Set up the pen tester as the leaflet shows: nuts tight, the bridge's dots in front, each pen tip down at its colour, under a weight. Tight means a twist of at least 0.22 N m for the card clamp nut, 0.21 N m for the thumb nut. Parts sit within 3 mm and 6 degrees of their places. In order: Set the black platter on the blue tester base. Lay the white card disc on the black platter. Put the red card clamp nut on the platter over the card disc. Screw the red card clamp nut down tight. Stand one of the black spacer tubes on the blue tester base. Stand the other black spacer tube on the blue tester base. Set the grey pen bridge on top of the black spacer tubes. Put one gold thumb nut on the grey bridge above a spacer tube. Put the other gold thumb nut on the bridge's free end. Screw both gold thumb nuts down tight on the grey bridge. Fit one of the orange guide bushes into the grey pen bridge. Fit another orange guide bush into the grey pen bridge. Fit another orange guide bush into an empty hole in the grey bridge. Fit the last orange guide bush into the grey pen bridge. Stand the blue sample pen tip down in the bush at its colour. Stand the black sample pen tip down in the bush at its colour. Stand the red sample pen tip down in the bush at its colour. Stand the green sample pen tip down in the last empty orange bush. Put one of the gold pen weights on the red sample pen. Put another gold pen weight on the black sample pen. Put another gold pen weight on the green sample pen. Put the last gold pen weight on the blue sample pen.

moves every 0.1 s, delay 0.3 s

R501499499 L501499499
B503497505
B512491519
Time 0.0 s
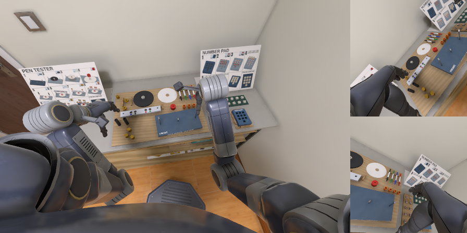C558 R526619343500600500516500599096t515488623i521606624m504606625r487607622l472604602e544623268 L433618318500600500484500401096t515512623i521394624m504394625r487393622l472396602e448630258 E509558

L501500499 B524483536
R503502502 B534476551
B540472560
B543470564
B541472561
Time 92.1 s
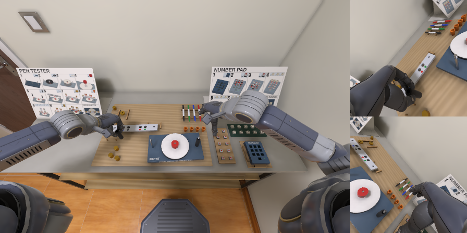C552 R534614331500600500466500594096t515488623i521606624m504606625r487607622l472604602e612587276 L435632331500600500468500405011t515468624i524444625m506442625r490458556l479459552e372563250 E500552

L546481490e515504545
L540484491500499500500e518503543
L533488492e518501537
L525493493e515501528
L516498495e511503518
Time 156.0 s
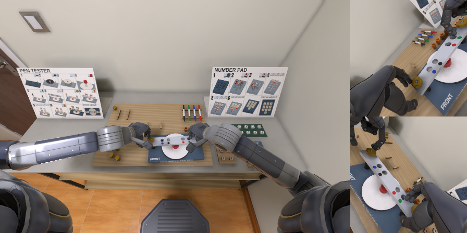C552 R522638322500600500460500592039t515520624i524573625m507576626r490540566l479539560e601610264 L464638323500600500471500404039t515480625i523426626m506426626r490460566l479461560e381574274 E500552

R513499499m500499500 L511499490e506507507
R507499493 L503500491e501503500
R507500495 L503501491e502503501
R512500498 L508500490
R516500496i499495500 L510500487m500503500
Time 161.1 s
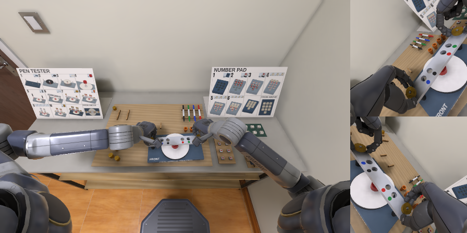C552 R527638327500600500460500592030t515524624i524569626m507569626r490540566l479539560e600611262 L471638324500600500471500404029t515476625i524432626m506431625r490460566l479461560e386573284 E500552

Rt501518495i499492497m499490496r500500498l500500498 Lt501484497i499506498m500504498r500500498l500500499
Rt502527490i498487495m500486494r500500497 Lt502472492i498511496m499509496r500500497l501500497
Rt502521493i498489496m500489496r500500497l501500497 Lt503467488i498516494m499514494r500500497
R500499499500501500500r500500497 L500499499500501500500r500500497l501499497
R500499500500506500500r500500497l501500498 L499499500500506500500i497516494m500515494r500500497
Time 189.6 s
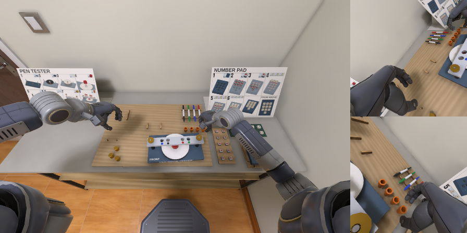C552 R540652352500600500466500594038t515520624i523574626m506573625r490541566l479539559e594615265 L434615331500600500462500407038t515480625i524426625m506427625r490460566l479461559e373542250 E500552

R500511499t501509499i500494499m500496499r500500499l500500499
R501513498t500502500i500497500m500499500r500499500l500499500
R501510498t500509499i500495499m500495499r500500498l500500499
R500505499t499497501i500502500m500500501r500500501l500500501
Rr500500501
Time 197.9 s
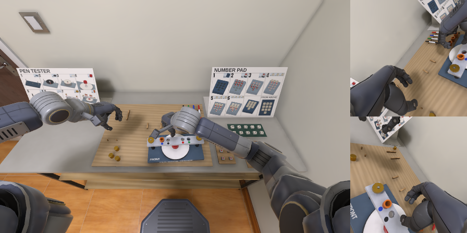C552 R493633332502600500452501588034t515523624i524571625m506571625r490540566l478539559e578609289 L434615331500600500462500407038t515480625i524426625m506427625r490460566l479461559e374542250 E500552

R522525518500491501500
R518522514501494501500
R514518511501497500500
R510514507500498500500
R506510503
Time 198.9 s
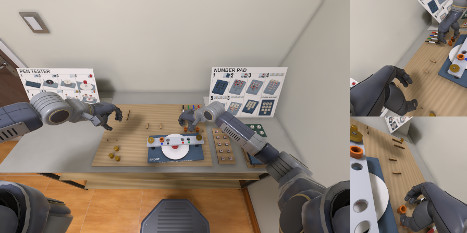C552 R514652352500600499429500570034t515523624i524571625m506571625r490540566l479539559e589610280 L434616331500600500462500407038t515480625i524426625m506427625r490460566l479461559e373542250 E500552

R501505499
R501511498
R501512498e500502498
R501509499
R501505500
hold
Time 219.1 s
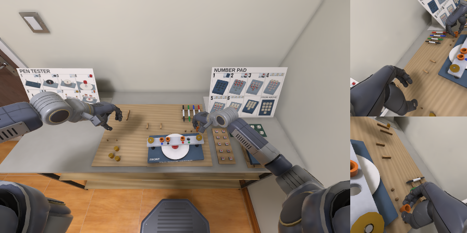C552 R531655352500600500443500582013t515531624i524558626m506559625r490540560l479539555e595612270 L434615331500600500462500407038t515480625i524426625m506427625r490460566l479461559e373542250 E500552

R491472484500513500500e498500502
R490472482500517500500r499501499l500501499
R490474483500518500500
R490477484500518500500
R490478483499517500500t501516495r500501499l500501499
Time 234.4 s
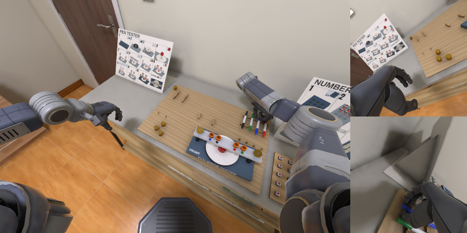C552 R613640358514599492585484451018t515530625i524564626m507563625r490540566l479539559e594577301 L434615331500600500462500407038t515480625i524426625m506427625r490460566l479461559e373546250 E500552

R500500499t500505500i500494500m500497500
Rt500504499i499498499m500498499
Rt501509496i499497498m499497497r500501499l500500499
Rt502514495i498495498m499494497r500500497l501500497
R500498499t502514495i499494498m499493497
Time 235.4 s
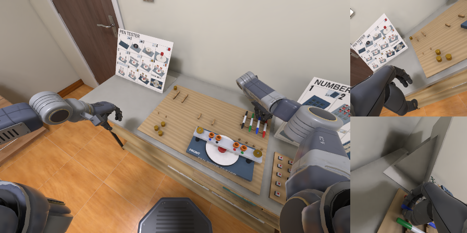C552 R613639358514599492585484451005t515537624i524557626m506557625r490540562l479540556e594576301 L434615331500600500462500407038t515480625i524426625m506427625r490460566l479461559e373546250 E500552

R484479489504495504500t501513496r500501497l500501498
R479480485507490508500
R476480484511486511500e532494469
R475480483514482513500m500494497r500501499l500501499e533488465
R474481481515479515500e533492457
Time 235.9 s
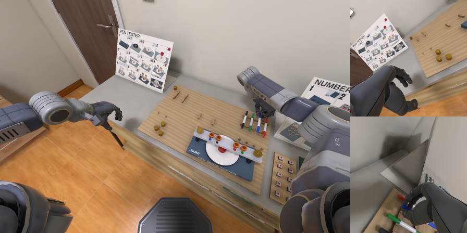C552 R607630355510599497589490455005t515536624i524557625m506557625r490540558l479540553e600572297 L434615331500600500462500407038t515480625i524426625m506427625r490460566l479461559e373546249 E500552

R475482481516478517500e529502452
R476483483517477518500r499501499e524511448
R478484484517477517500
R479485485517477517500e510528445
R480486487518477517500
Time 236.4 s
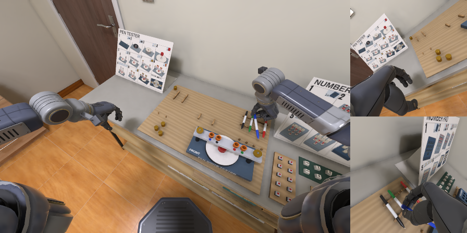C552 R593620347480595523597522491005t515536624i524556625m506557625r490541557l478541551e617570276 L434615331500600500462500407038t515480625i524426625m506427625r490460566l479461559e373546250 E500552

R480486488518477517500
R480486487517477517500
R481486488517477517500
R481487489518477517500
R480487489518477517500
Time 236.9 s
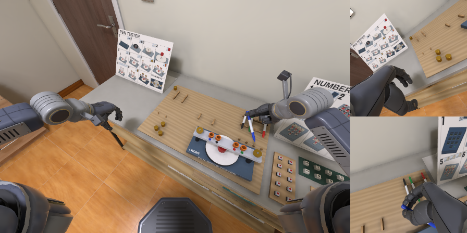C552 R579611341440573533579545543005t515536624i524556625m506557625r490542556l478541551e621584246 L434615331500600500462500407038t515480625i524426625m506427625r490460566l479461559e372546250 E500552

R479487489518477516500
R479486489518477516500
R477485488517477517500
R476485488517477517500e482523508
R473484488518477516500e484520513
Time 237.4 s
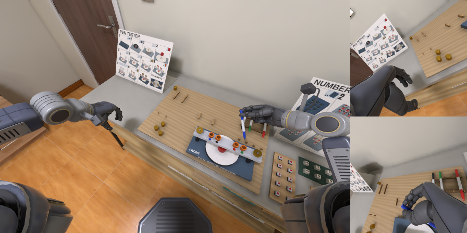C552 R568604335412543522541543580005t515536624i524556625m506557625r490542556l478541551e611602230 L434615332500600500462500407038t515480625i524426625m506427625r490460566l479461559e372546250 E500552

R471482487518477516500e484518518
R468480485516478515500e485515519
R467480485515480514500e487512519
R470481485510487510500e490508512
R475485486504494505500
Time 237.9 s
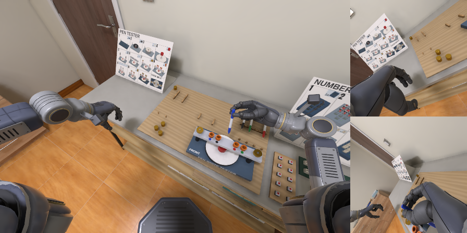C552 R552592327401509486487515598005t515536624i524556625m506557625r490542556l478541551e600614235 L434615332500600500462500407038t515480625i524426625m506427625r490460566l479461559e373546250 E500552

R482491489
R488497493
R494499496
R498500498501500500500
hold
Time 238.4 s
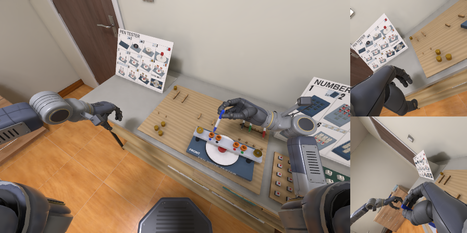C552 R539584320405500470470500595005t515536624i524556625m506557625r490542556l478541551e595619239 L434615331500600500462500407038t515480625i524426625m506427625r490460566l479461559e373546250 E500552

hold
hold
R501501499498500500500
R502504500497500501500
R502505501497500501500
R501505500
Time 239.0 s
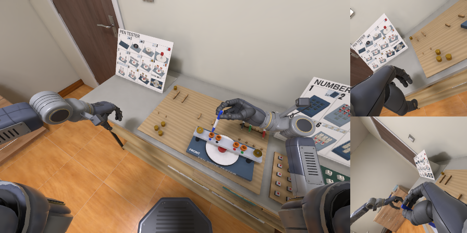C552 R538585319405500470470500595005t515536624i524556625m506557625r490542556l478541551e594619239 L434615332500600500462500407038t515480625i524426625m506427625r490460566l479461559e373546250 E500552

R500505499
R500504499
R500504499
R501505499
R501505499
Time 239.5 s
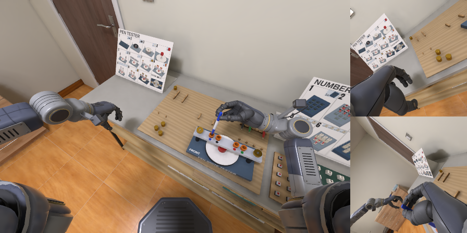C552 R538587320405498470470503595005t515536624i524556625m506557625r490542556l478541551e593620238 L434615332500600500462500407038t515480625i524426625m506427625r490460566l479461559e373546250 E500552

R500505499t502514495i498494498r500501499
R500505499
R500504499
R500504499
R500505499
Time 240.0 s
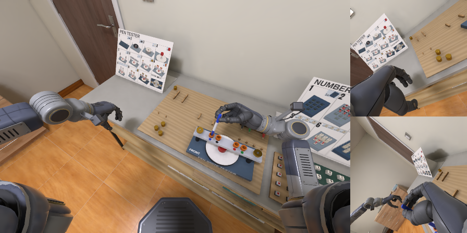C552 R538590320405498470470503595005t515536624i524556625m506557625r490542556l478541551e592621238 L434615332500600500462500407038t515480625i524426625m506427625r490460566l479461559e373546250 E500552

hold
R501501499
hold
hold
hold
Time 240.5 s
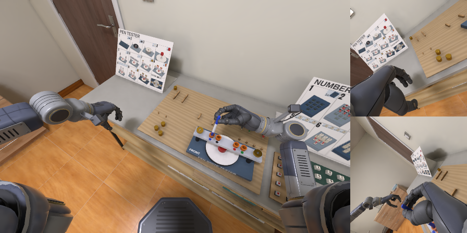C552 R538592320405498470470503595005t515537624i523557625m506557625r490543556l478541551e590622237 L434615332500600500462500407038t515480625i524426625m506427625r490460566l479461559e373546250 E500552

R500506498e500499498
R500513498
R500518499
R500521499
R500521499
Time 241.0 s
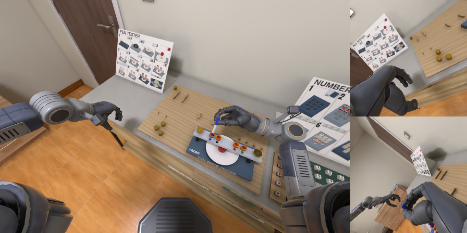C552 R538594320405498470470503595005t515537624i523557625m506557625r490543556l478541551e590622237 L434615332500600500462500407038t515480625i524426625m506427625r490460566l479461559e373546250 E500552

R500518499
R501513499
R501509499
R500505499
hold
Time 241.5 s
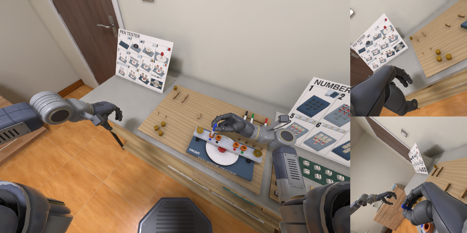C552 R538605320405498470470503595005t515537624i523557625m506557625r490543556l478541551e585625235 L434615332500600500462500407038t515480625i524426625m506427625r490460566l479461559e373546250 E500552

R500501499
hold
R501500499t500513496
hold
R500500499
hold
Rt500511496i499495498m499495498
Rt500505498i500498499m500498499
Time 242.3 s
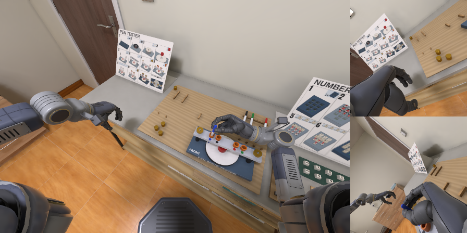C552 R539606320405498470470503595005t516537624i523557625m507557625r490543556l478541551e584625235 L434615332500600500462500407038t515480625i524426625m506427625r490460566l479461559e373546250 E500552

Rt500499500i500501500m500501500
Rt500498500i500502500m500502500
Rt500497500i500503500m500503500
Rt500496500i500504500m500504500
Rt500495500i500504500m500504500r500499504l500499502
Ri500503500l501498505
Rr500498507l500499504
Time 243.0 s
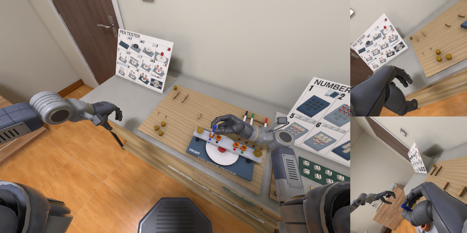C552 R538607320405498470470503595010t516534624i524559625m506560625r490543556l478541551e584625235 L434615332500600500462500407038t515480625i524426625m506427625r490460566l479461559e373546250 E500552

hold
Rr500501503l500500502
R502499500r500500502
R505499501r500500502
R509498502l500500502
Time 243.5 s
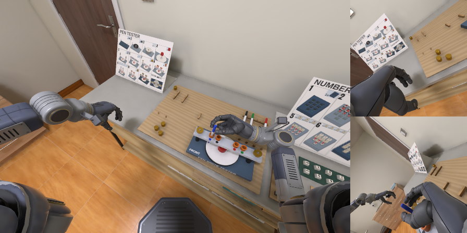C552 R538607320405498470470503595019t515530624i524564625m506564625r490540563l478540556e584625235 L434615332500600500462500407038t515480625i524426625m506427625r490460566l479461559e373546250 E500552

R513495503r500499501
R513490504499501499500l501500501
R512486506498502498500r500500501l501500501
R517493511494508494500
R524503516488516488500l500499501e516489491
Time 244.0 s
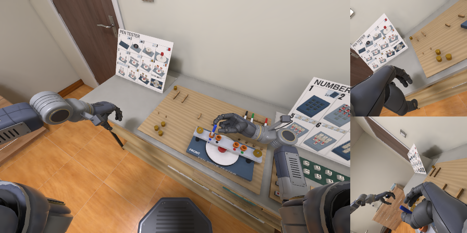C552 R542606321405498470470503595019t515529624i524564625m506564625r490540565l478540558e587624236 L434615332500600500462500407038t515480625i524426625m506427625r490460566l479461559e373546250 E500552

R526509516485521485500e517487486
R524510514484522484500e518485486
R521509513483522484500
R519508512483522484500
R517508512483522484500
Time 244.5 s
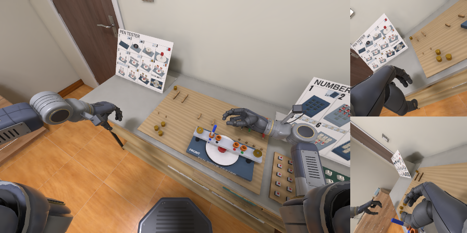C552 R552605329401511490492522597019t515529624i524564625m506564625r490540566l478539560e595618234 L434615331500600500462500407038t515480625i524426625m506427625r490460566l479461559e373546250 E500552

R516507512483522483500
R515506511483522483500
R514507511483522484500
R514507512484522484500
R514506513484522484500
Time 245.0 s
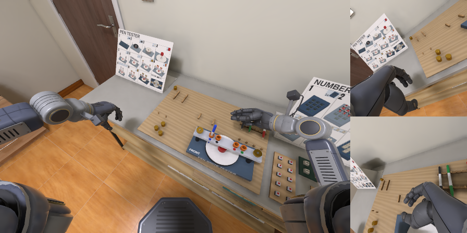C552 R562610336410539518536545582019t515529624i524564625m506564625r490540566l478539560e608606232 L434615332500600500462500407038t515480625i524426625m506427625r490460566l479461559e373546250 E500552

R514506513483523484500
R514506513483523483500e505467558
R514507514483522483500e497468559
R514508514483522484500e489472558
R515509515483522484500
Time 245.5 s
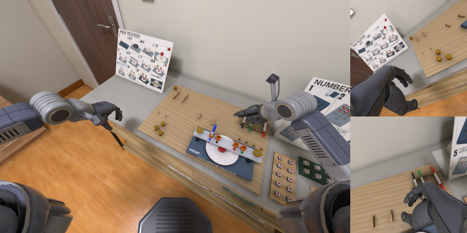C552 R572616344442574533580546538019t515529624i524564625m506564625r490540566l478539560e618590253 L434615332500600500462500407038t515480625i524426625m506427625r490460566l479461559e373546250 E500552

R515509516483522483500e476476554
R515510517483522483500e471468553
R517511518483521484500e466465549
R519510518485519485500e462473542
R519510518488517487500e458489537
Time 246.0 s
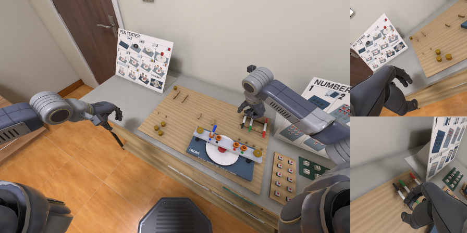C552 R582622352481596521597522489019t515529624i524564625m506564625r490540566l478539560e611575283 L434615331500600500462500407038t515480625i524426625m506427625r490460566l479461559e373546250 E500552

R518511517490515489500
R519511516493510492500
R519511513496505496500
R514511508498502498500
R509509504
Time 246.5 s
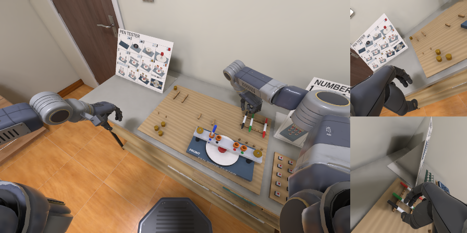C552 R592628362510599496588490454019t515529624i524564625m506564625r490540566l478539560e591565305 L434615331500600500462500407038t515480625i524426625m506427625r490460566l479461559e373545250 E500552

hold
hold
R501500499501500500500
hold
R500502499
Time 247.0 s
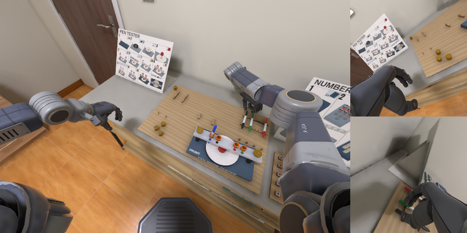C552 R599633366514599491585484450019t515529624i524564625m506564625r490540566l478539560e581569309 L434615331500600500462500407038t515480625i524426625m506427625r490460566l479461559e373545249 E500552

R499509499
R498516500
R499516500
R500513499
hold
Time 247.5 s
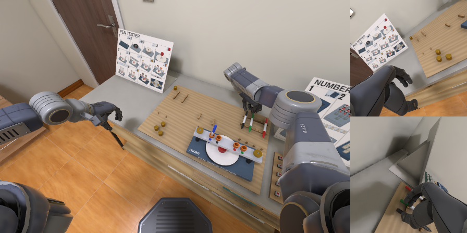C552 R599634367514599492585484450019t515529624i524564625m506564625r490540566l478539560e581570309 L434615331500600500462500407038t515480625i524426625m506427625r490460566l479461559e373545250 E500552

R500501498
hold
hold
Rt500505500i500495500m500495500
hold
